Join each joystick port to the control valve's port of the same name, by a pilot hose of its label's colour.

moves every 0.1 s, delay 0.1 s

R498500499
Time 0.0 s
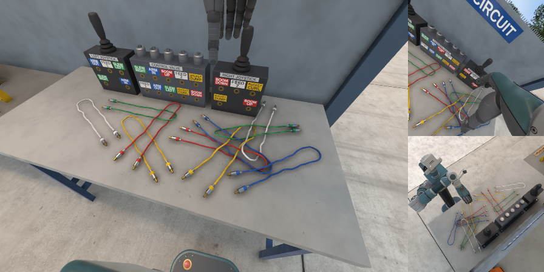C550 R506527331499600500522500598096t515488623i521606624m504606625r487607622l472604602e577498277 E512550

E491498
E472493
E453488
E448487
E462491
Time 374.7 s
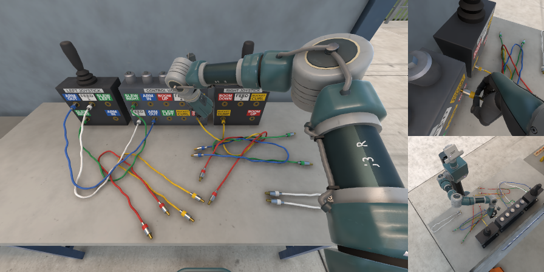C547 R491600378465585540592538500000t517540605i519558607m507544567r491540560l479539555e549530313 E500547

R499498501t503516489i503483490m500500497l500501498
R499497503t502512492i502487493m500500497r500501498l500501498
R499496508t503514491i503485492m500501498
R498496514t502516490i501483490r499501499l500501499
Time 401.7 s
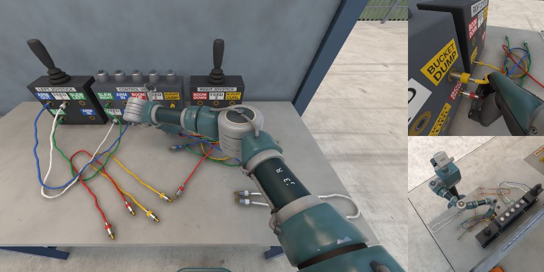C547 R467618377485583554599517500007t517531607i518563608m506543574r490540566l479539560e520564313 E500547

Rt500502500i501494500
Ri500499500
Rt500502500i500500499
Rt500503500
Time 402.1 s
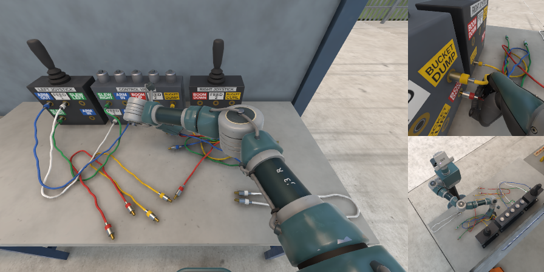C547 R467618377485583554598517500003t517534607i518560609m506543574r490540566l479539560e520564314 E500547

Rt500503500i500500499
hold
Rt500502500
Rt500502500
hold
Rt500499499i500497499
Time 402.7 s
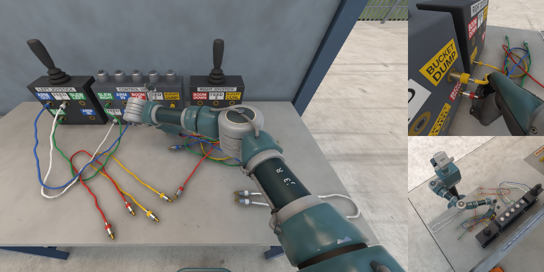C547 R467618377485583554598517500000t518537607i518561608m506543574r490540566l479539560e520564313 E500547

Rt501506495i502491496m500500498r500501498l500500498
Rt501509493i502489494m500500497r500500497
Rt502512493i503487493m500500497l501500497
Rt502514491i503485491m500500497r500500497
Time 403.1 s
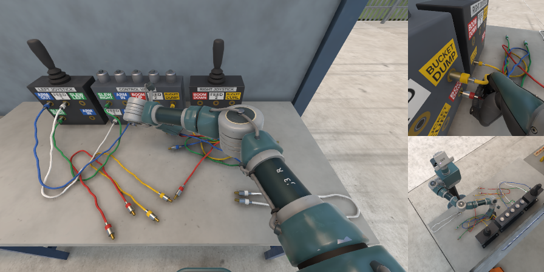C547 R467618377485583554598517500000t518537606i518559608m506544572r490540565l479539558e520564314 E500547

Rt503515491i503484490m500500497r500500497l501501497
Rt502517489i502482488m500500497r500500497
Rt504520487i504480486m500500497r500500497l500500498
Rt504521486i505479485m500500497l500500498
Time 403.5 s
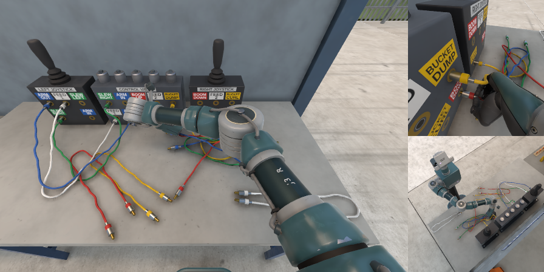C547 R467618377485583554598518500000t517539605i518558608m506544569r490540562l479540555e520564314 E500547

Rt504521485m500500497r500501497l500500498
Ri505478484m500500497l500501498
Rt504520486i505480485m500500499r500500498l500500499
Rt502511493i503488492m500500503r500500502l501500502
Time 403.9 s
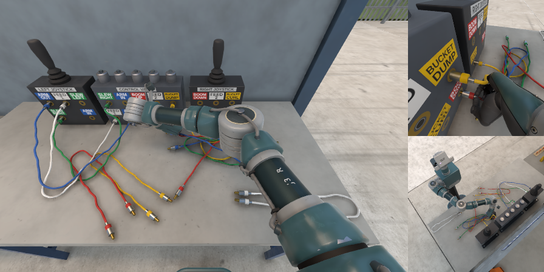C547 R467618377485583554598517500000t517539605i518558608m506544565r490541559l479540553e520564314 E500547

Rt501498500i501499498m500499507r500499504l500499504
Rt500492502i499504499m500500509
R499499501t499491502i497505500r500500503
Rt499491502i498506501r500500504l500500502
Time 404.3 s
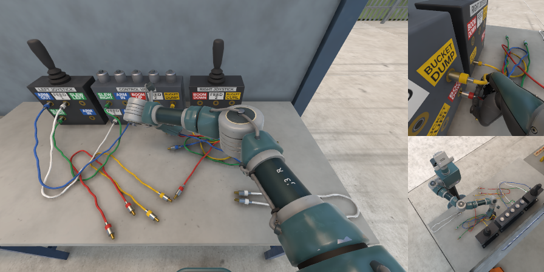C547 R467619377485583554598518500000t518538605i520558607m506543571r490540562l478539556e520564314 E500547

Rt500496500i498504501r500500504
Rt500500499r500500505l501500502
Rr500501504
R500501499l501500501
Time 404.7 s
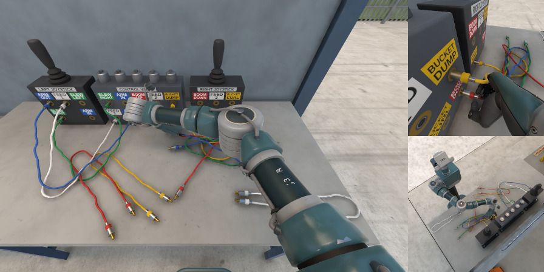C547 R467618377485583554598517500008t517530607i518564608m506544574r490540566l478539558e520564313 E500547

R500502499l500500501
hold
Ri499499499r500501500
hold
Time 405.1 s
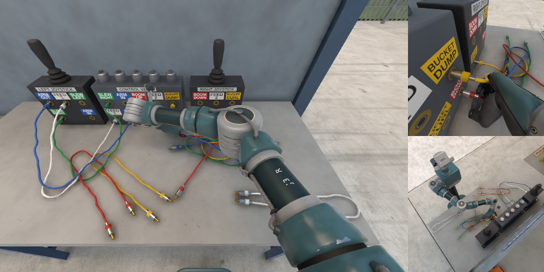C547 R466619377485583554599517500008t517531606i518564608m506544574r490540568l479539559e519564313 E500547

Rr500500499
Rt500504500i500495500r500500499
Rr500500498
Rr500500499
Rt500502500i500501500
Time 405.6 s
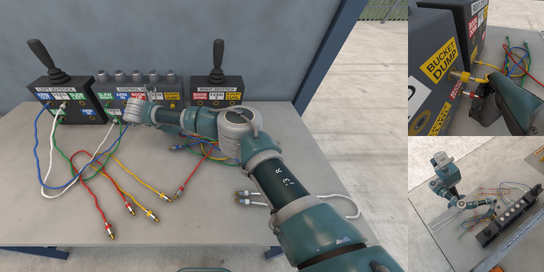C547 R467619377486583554599517500003t517534606i518561608m506543574r490541567l479539560e519564313 E500547

hold
Rt500502500
Rt500502500
Rt500502500
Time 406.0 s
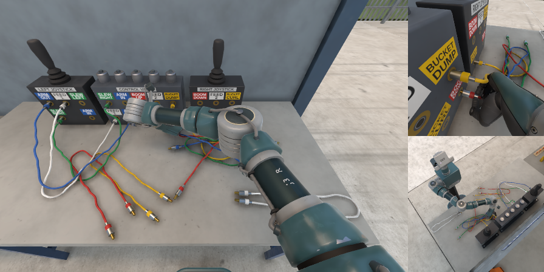C547 R467619377485583554599517500001t517536606i518561608m506544574r490540566l479539560e519564313 E500547

Rt500502500
Rt500502500
hold
Rt501500498i501496498
Rt501510493i502487493m500500497r500500497l500500498
